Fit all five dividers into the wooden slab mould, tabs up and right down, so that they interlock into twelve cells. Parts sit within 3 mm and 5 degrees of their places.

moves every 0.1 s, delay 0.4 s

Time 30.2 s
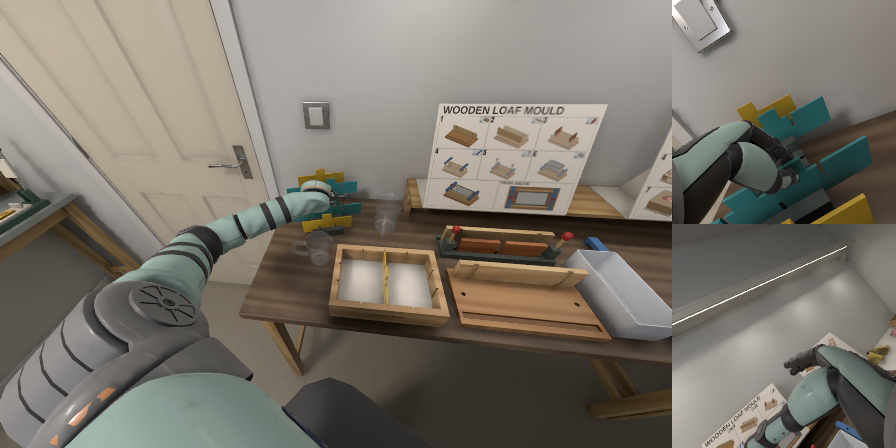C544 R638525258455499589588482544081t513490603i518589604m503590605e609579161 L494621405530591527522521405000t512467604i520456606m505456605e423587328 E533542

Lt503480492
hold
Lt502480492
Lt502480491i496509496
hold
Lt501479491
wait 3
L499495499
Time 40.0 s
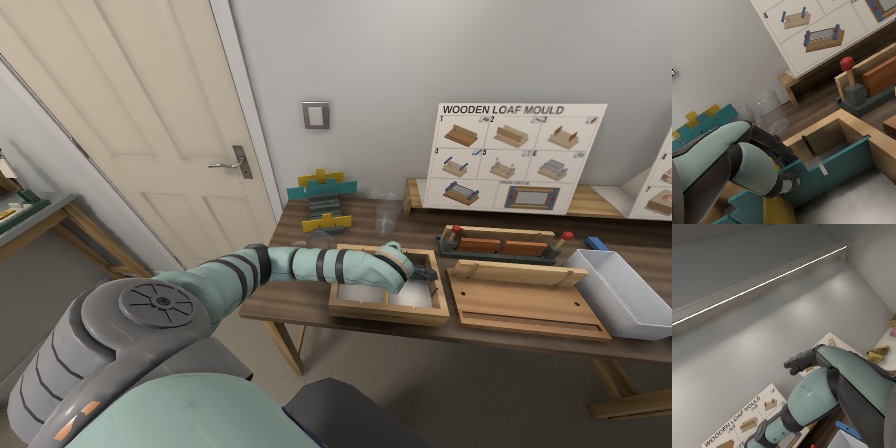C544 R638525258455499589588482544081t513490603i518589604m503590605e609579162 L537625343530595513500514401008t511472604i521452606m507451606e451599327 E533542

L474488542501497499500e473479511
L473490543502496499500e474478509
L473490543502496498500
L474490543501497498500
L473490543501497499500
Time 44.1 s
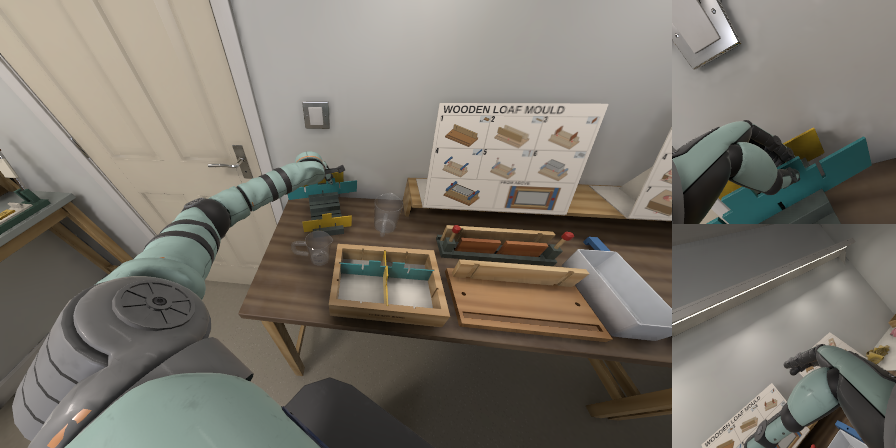C544 R638525258455499589588482544081t513490603i518589604m503590605e609579161 L491611425533590527522521405000t513467604i520455605m505455605e429575336 E533542

hold
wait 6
L499494499
L499488499
L499480499
L499475499e498487503
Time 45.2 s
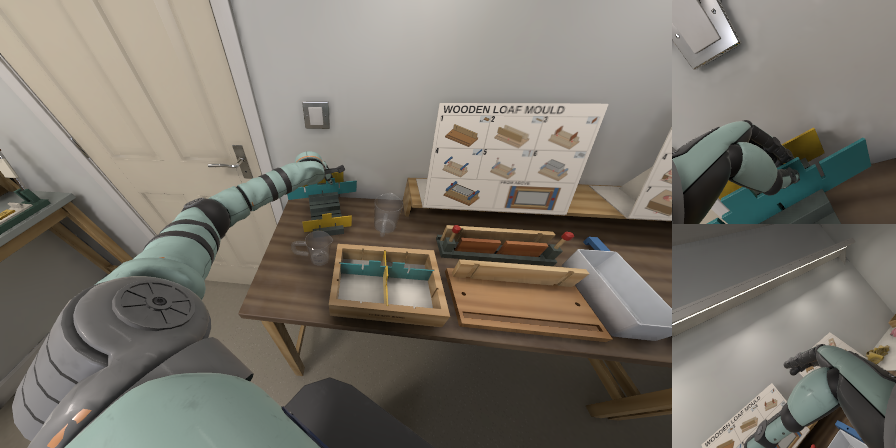C544 R638525258455499589588482544081t513490603i518589604m503590605e609579161 L491611425533590527522521405000t512467604i519456605m503456605e429575336 E533542

L499477499e499488503
L499483499e499492502
L500491499
hold
hold
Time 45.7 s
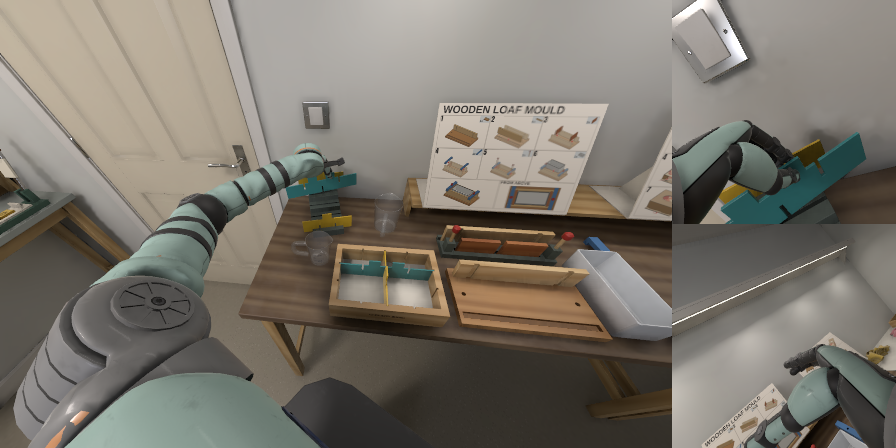C544 R638525258455499589588482544081t513490603i518589604m503590605e609579161 L490604425533590528522521405000t513467604i519455605m503457605e428572337 E533542

hold
L501497493
L505496485500501500500
L511494475500503500500
L516492465500504500500
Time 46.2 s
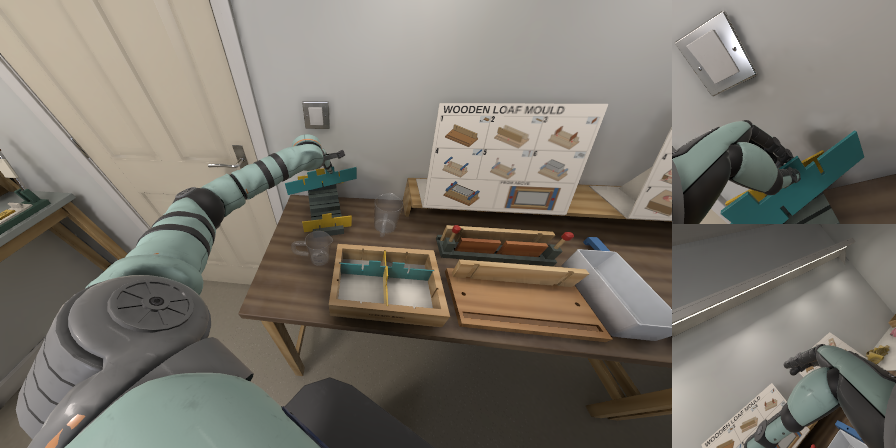C544 R638525258455499589588482544081t513490603i518589604m503590605e609579161 L491600425533590527522521405000t513467604i519455605m503457605e428569338 E533542

L519491458500505500500
L521492453499506500500
L523494451499507500500
L523495451499507500500e499501499
L523496451499506500500e502502500
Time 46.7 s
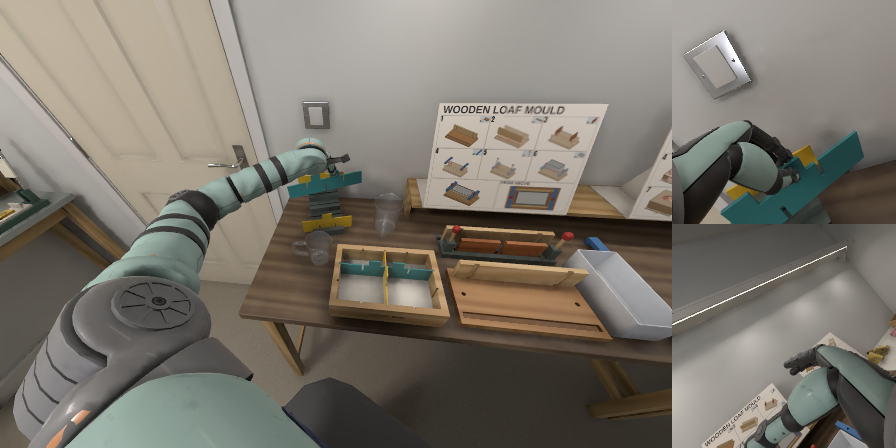C544 R638525258455499589588482544081t513490603i518589604m503590605e609579161 L494598416534590527520521404000t513467604i519455605m503457605e424570336 E533542

L523498451499506500500e506506501
L523499451499507501500
L522500451499507501500
L523502451499507500500
L523503451500506500500
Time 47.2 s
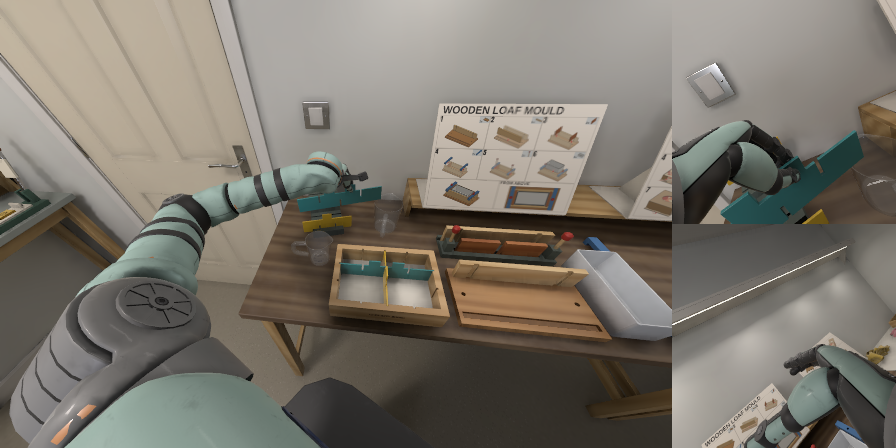C544 R638525258455499589588482544081t513490603i518589604m503590605e609579161 L508595388537590523508522403000t513467604i519455605m503457605e422571335 E533542

L522504451500506500500
L522505451499507500500e526516500
L522505451499507501500e530516499
L521506453499506501500e533519496
L519510457500505500500e530520493
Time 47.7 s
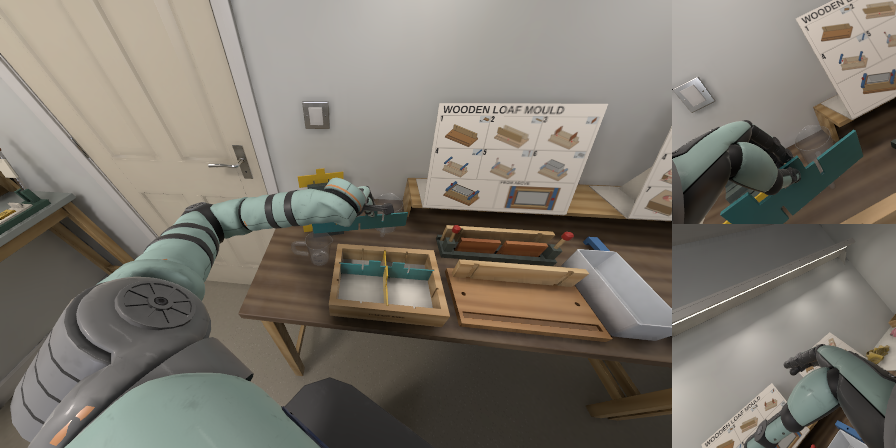C544 R638525258455499589588482544081t513490603i518589604m503590605e609579161 L521596361538590519496522402000t514467604i519455605m503457605e430578335 E533542

L516514464500505500500
L509519477
L502522490
L499517497
L498511500
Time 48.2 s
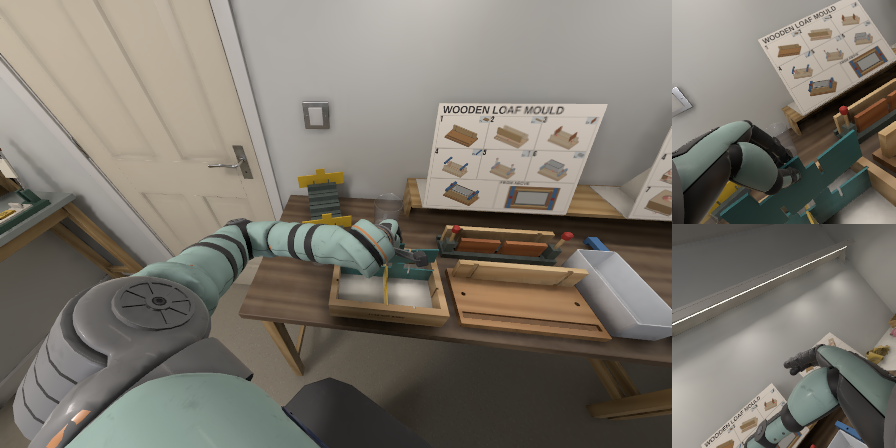C544 R638525258455499589588482544081t513490603i518589604m503590605e609579162 L533601335540591514485521403000t514467604i519455605m503457605e446589334 E533542

L499505500
hold
hold
L498498500
L498498500500501500500
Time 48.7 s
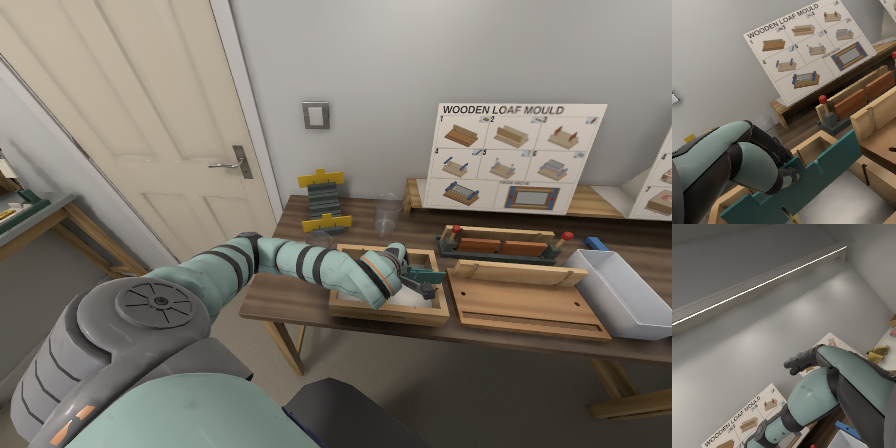C544 R638525258455499589588482544081t513490603i518589604m503590605e609579162 L536611329540591513483521404000t514467604i519455605m503457605e448594330 E533542

L498498500500503500500
L497498501501504499500
L497500501e495492505
L498501500500501500500e498495503
L499502500
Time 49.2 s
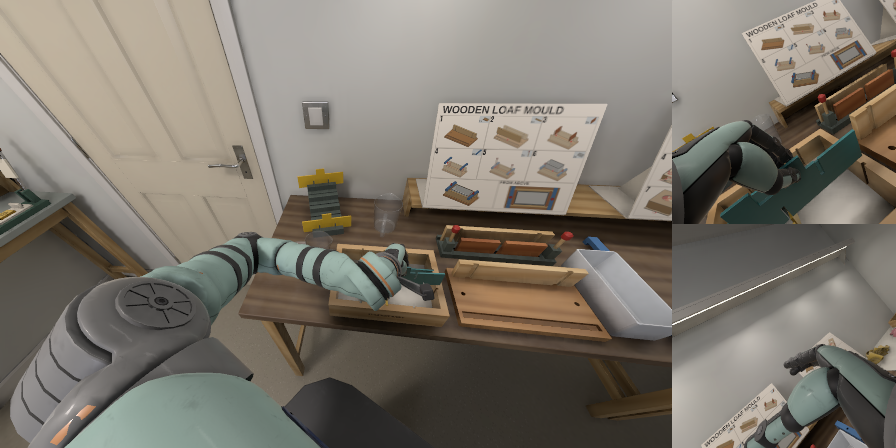C544 R638525258455499589588482544081t513490603i518589604m503590605e609579162 L536611329540591512482521404000t514467604i519455605m503457605e447594330 E533542

L498503500
L497503499
L496502500
L497503500
L499504500500500501500
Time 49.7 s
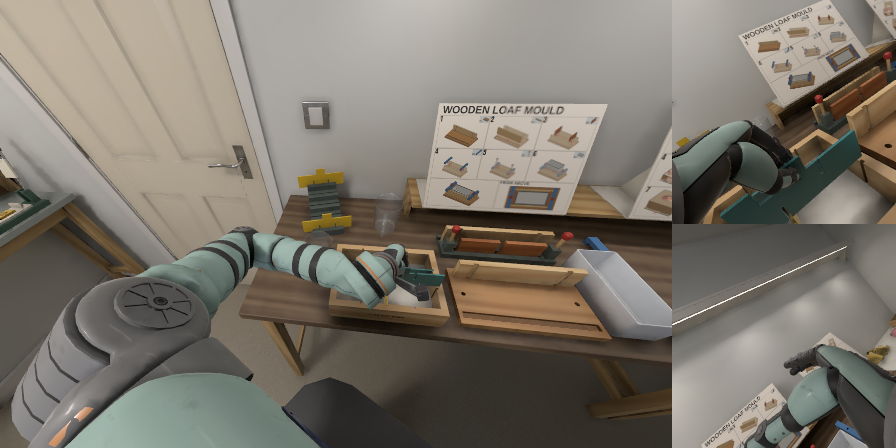C544 R638525258455499589588482544081t513490603i518589604m503590605e609579162 L535612329541591511478522405000t514467604i519455605m503457605e445592332 E533542

L501503499500500502500
L501503499500500502500
L500502499501500502500
hold
hold
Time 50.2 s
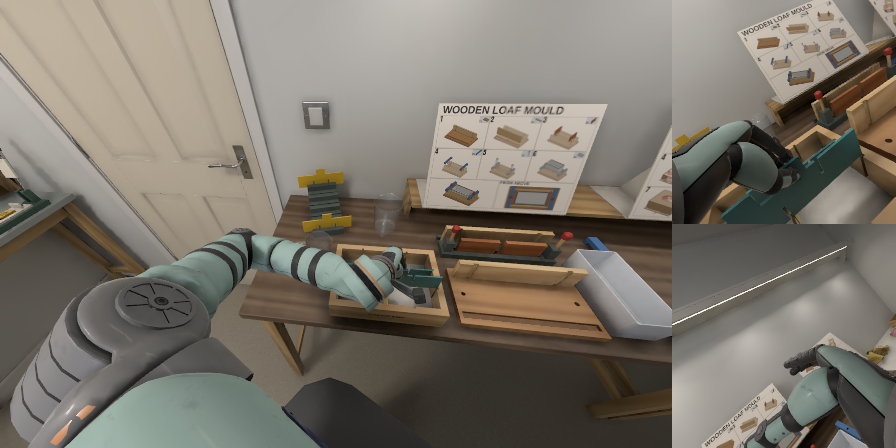C544 R638525258455499589588482544081t513490603i518589604m503590605e609579162 L535615330540591511478521405000t514467604i519455605m503457605e444592331 E533542

L499498500
L499500500
L499502500
L499504500
L499504500
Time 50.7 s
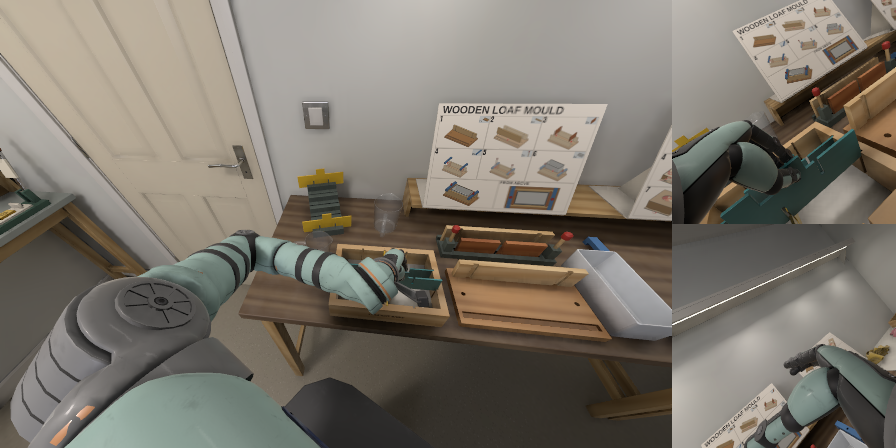C544 R638525258455499589588482544081t513490603i518589604m503590605e609579162 L535616329538592512478521405000t514467604i519455605m503457605e445593331 E533542

L498504499
L498504499
L499504500
L499504500
L498504500
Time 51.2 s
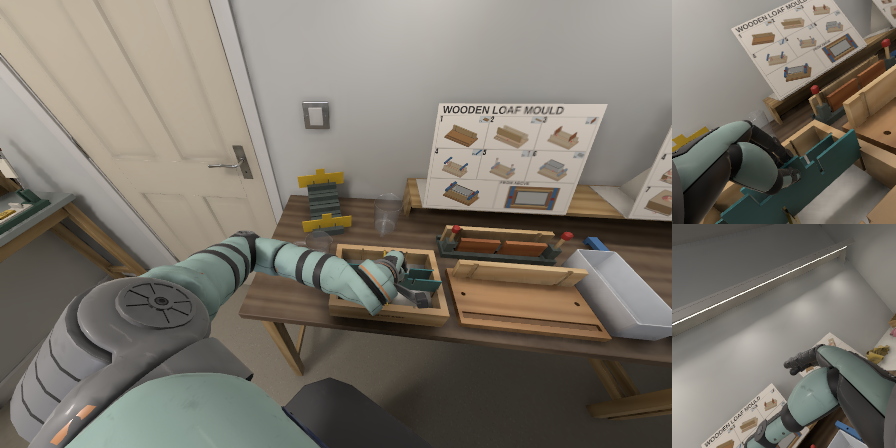C544 R638525258455499589588482544081t513490603i518589604m503590605e609579162 L536618330538592512478521405000t514467604i519455605m503457605e445594330 E533542

L498503499
L499503499
L499504500e499498502
L498504500
L498504500
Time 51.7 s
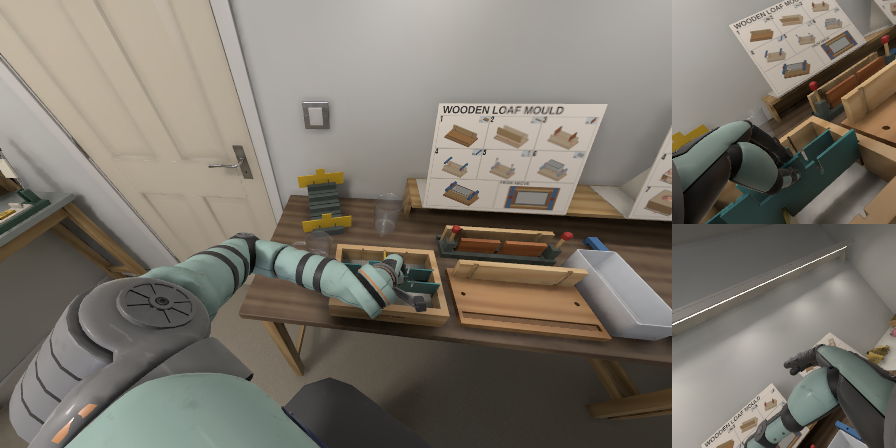C544 R638525258455499589588482544081t513490603i518589604m503590605e609579162 L536621329538592512478522405000t514467604i519455605m503457605e445594330 E533542

L499504500
L499504500
L499504499
L498504499
L498502500
